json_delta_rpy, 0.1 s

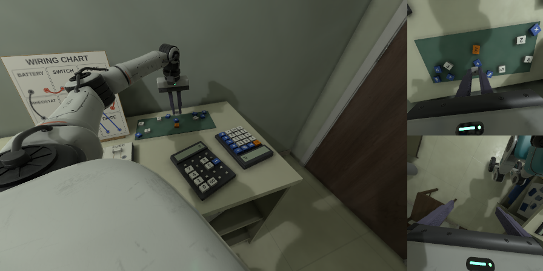R 300 -410 325, 0 0 -100, 0 100 0, 128. L 450 633 56, 4 8 -100, -89 45 0, 20. Base. Head 49 40. Camera 126 64 436, 51 57 -64, 75 -66 0

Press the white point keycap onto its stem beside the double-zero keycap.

{"left": {"position": {"x": -5.7, "y": -22.1, "z": 3.2}, "rotation": {"roll": 0.2, "pitch": 0.0, "yaw": 6.5}, "grip": 0.00}}
